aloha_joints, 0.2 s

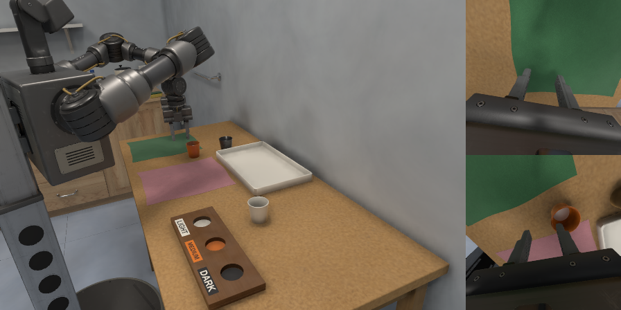R joints 110 -3 -109 95 -69 18 129, 475 15 93, 0 0 -100, 86 -51 0, 45. L joints 110 22 -116 90 -71 18 37, 572 202 93, 0 0 -100, -86 51 0, 45. Torso joints 644. Base. Camera -158 -1053 526, 59 70 -40, 74 -66 -6
[1.914, 0.378, -2.033, 1.575, -1.238, 0.315, 0.646, 0.41, 1.916, -0.052, -1.897, 1.665, -1.196, 0.311, 2.249, 0.41, 0.644, 0.000, 0.000, 0.000]

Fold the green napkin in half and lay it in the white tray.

[1.914, 0.375, -2.032, 1.574, -1.238, 0.314, 0.647, 0.41, 1.915, -0.047, -1.898, 1.669, -1.195, 0.309, 2.248, 0.41, 0.644, -0.007, 0.000, 0.091]
